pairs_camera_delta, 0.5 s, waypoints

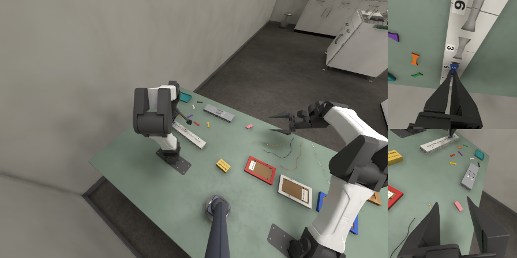R 380 -27 632, -78 5 62, 2 -100 10, 58. L -131 -53 787, -33 31 89, -65 60 -45, 7. Camera 637, 0 -60 -80

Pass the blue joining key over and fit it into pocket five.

R: position x=+0 y=+0 z=+0 rotation rx=+0.0 ry=+0.0 rz=+0.0 | L: position x=+0 y=+5 z=+4 rotation rx=-1.5 ry=-0.2 rz=+0.1 grip=-7
